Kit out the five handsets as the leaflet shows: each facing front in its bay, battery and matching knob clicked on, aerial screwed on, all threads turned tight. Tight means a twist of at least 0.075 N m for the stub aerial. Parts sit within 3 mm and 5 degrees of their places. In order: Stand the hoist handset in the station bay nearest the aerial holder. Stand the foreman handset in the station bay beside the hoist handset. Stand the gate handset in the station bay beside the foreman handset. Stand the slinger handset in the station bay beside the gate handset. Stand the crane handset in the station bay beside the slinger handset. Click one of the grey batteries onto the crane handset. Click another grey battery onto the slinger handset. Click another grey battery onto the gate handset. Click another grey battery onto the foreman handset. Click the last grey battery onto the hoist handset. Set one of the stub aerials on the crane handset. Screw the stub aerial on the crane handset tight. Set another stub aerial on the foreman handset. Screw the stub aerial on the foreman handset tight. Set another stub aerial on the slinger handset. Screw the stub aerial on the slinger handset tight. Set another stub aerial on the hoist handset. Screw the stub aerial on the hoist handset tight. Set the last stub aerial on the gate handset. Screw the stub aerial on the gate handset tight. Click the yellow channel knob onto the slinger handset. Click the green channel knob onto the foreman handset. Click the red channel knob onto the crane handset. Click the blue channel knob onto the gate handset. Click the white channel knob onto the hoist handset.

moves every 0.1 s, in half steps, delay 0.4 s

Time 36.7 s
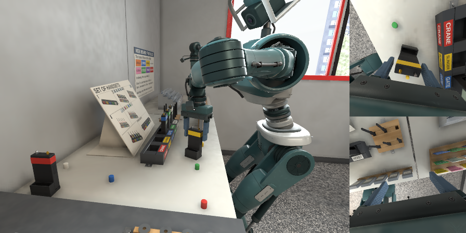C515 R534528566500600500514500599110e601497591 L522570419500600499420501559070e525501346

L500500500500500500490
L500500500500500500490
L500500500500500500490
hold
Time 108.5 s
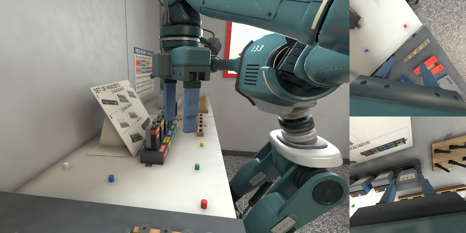C515 R491552505499600500514501599055e556500543 L504529329500600500544500410066e560497286

R500528500
R500530500
R501532502
R501532502
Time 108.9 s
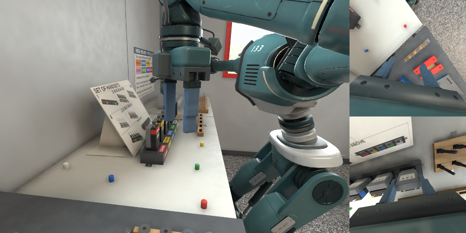C515 R491558505500600499514501599055e556503543 L504529329500600500544500410066e560497286

R501528502
R500518500
R500506500
R501494502
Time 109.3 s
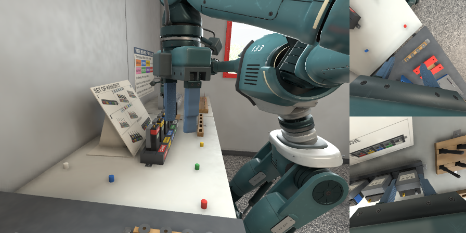C515 R491563505499600500514501599055e556504543 L504529329500600500544500410066e560497286

R501490502
hold
hold
hold
